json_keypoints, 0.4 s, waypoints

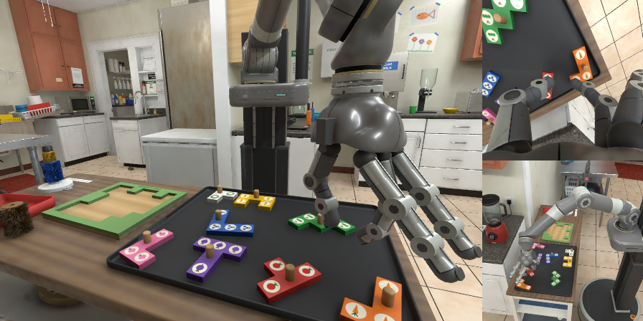R 700 238 113, 2 2 -100, 69 72 3, 30, tips 0 -28 176, 30 122 160, 0 25 178, -30 125 157. Base. Camera 1045 170 292, -94 -24 -25, -24 97 -3
{"arm": {"points": [698.1, 235.3, 233.0, 683.1, 220.1, 112.3, 717.8, 256.1, 113.8], "thumb": [0.0, -28.2, 175.6], "index": [30.3, 121.9, 159.6], "middle": [0.0, 25.2, 178.2], "ring": [-30.3, 124.9, 156.8]}, "base": [0.0, 0.0, 0.000]}

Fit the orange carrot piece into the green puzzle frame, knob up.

{"arm": {"points": [730.9, 285.6, 188.7, 715.1, 274.1, 67.5, 756.6, 304.5, 70.1], "thumb": [0.0, -28.8, 175.9], "index": [30.3, 124.8, 156.7], "middle": [0.0, 26.1, 178.4], "ring": [-30.3, 124.9, 157.0]}, "base": [0.1, 0.0, 0.001]}
